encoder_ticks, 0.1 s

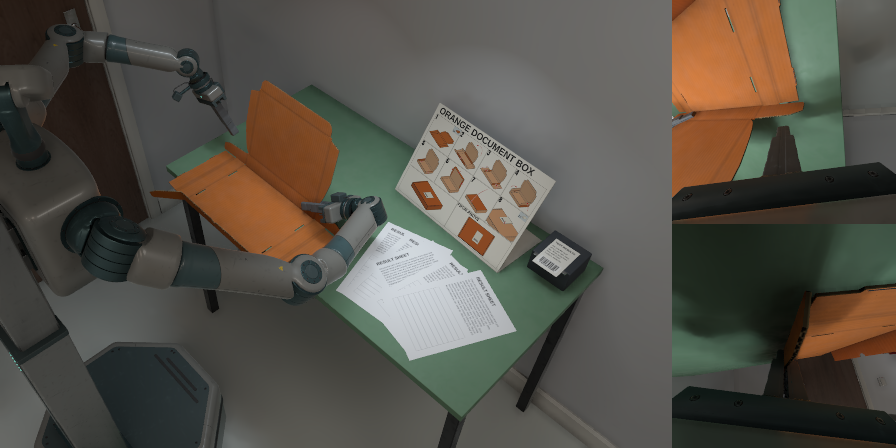R joints 54 29 -56 54 120 -79 -74, 682 -123 826, -14 88 -46, -96 0 29, 3. L joints 86 49 -102 88 102 -49 29, 704 249 879, 22 -43 -88, 12 90 -41, 0. Torso joints 707. Base. Camera -207 -1146 2223, 47 48 -74, 72 -70 1
2657,2380,1416,2666,3412,1151,1209,3,3029,2603,885,3051,3208,1492,2381,0,707,0,0,2048

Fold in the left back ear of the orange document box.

2650,2376,1411,2661,3400,1159,1199,0,3005,2572,875,3015,3200,1524,2375,0,705,0,0,2048
